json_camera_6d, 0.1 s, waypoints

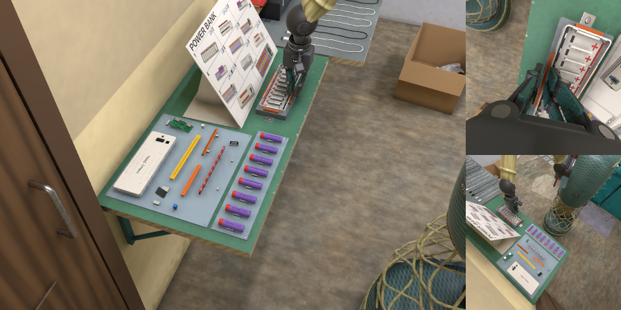R 193 -210 1364, 3 67 74, -93 -25 26, 12. Camera 926, -3 -67 -74
{"arm": {"position": [0.193, -0.210, 1.364], "rotation": [-0.364, 0.700, -0.614, -0.931, -0.253, 0.263], "gripper": 0.012}}

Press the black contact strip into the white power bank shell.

{"arm": {"position": [0.193, -0.208, 1.367], "rotation": [-0.363, 0.699, -0.616, -0.931, -0.256, 0.258], "gripper": 0.012}}
